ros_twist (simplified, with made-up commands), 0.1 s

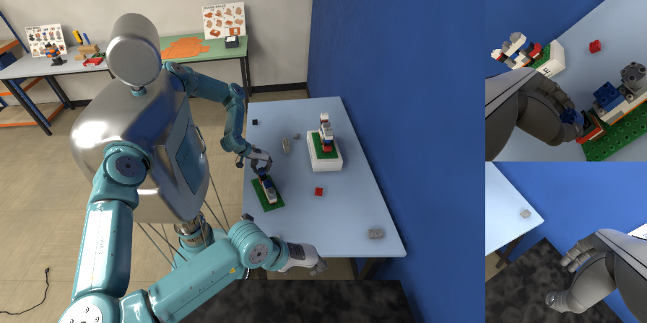R 454 -360 290, 0 0 -100, 99 15 0, 47, tips 15 16 124, 21 78 125, 4 78 125. L 351 141 108, 0 0 -100, -93 -36 0, 23, tips 16 -26 124, 21 -64 125, 4 -66 125. Base. Camera 402 -613 926, -12 70 -70, 99 6 -11

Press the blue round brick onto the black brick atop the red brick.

right_twist: {linear: {x: 0.000, y: 0.000, z: 0.000}, angular: {x: 0.00, y: 0.00, z: 0.00}}
right_gripper: {position: 0.048}
right_thumb: {thumb_x: 0.000, thumb_y: 0.000, thumb_z: 0.000}
right_index: {index_x: 0.000, index_y: 0.000, index_z: 0.000}
right_middle: {middle_x: 0.000, middle_y: 0.000, middle_z: 0.000}
left_twist: {linear: {x: 0.002, y: -0.006, z: -0.005}, angular: {x: 0.00, y: 0.00, z: 0.00}}
left_gripper: {position: 0.009}
left_thumb: {thumb_x: 0.000, thumb_y: 0.000, thumb_z: 0.000}
left_index: {index_x: 0.000, index_y: 0.000, index_z: 0.000}
left_middle: {middle_x: 0.000, middle_y: 0.000, middle_z: 0.000}
cmd_vel: {linear: {x: 0.000, y: 0.000}, angular: {z: 0.00}}
